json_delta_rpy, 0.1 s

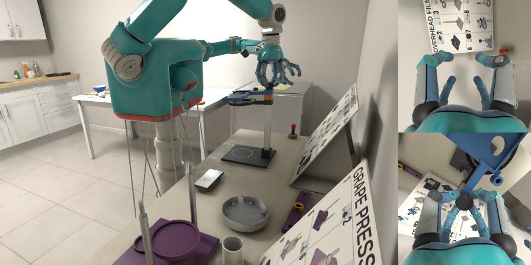R 458 -25 298, 0 1 -100, 33 94 1, 29, tips 0 -21 122, 21 0 122, 0 21 122, -21 0 122. L 514 266 272, 65 -48 -59, -76 -49 -43, 56, tips 0 34 123, 35 0 123, 0 -35 123, -35 0 123. Base. Camera 579 -917 441, -39 86 -34, 92 39 -6

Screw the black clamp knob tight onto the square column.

{"right": {"grip": 0.24, "thumb": {"thumb_x": 0.0, "thumb_y": -10.9, "thumb_z": 4.1}, "index": {"index_x": 12.7, "index_y": 1.0, "index_z": 4.2}, "middle": {"middle_x": 0.0, "middle_y": 13.9, "middle_z": 5.6}, "ring": {"ring_x": -11.8, "ring_y": 1.0, "ring_z": 4.2}}}
